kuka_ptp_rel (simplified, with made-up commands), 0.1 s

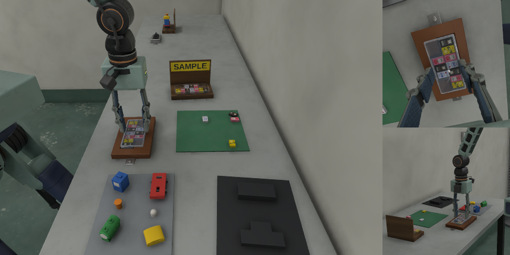R joints -49 27 -17 129 18 26 88, 340 203 852, 0 0 -100, -95 -33 -1, 51. Torso joints 350. Camera 661 -300 1272, -24 76 -60, 95 30 0

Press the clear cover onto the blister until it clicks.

GRIP(35.8)
